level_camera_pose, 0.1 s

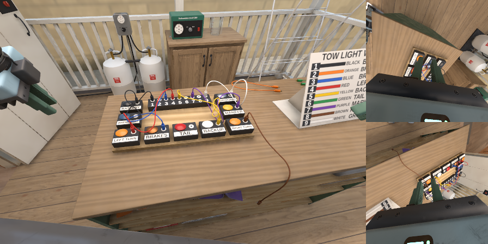R 367 201 216, -56 82 14, -83 -55 -12, 21. L -335 237 276, 2 96 27, -36 -24 90, 21. Base. Head 5 47. Camera 1346, 0 73 68, 100 0 0
R592550304444582514417445488021 L416559319502596527464476590021 B500500500 E500500

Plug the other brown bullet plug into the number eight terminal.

B494525494
